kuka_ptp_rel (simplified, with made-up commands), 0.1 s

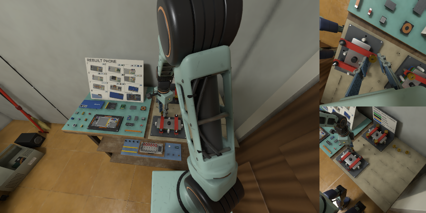R joints -32 25 -20 115 13 42 58, 448 115 73, 0 0 -100, 80 59 0, 35. Torso joints 370. Base. Head 0 49. Camera -2 135 640, 66 0 -75, 0 -100 0

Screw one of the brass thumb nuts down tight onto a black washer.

PTP_REL {A1 2.49, A2 -0.25, A3 2.98, A4 -0.03, A5 -1.98, A6 -0.18, A7 -11.01}
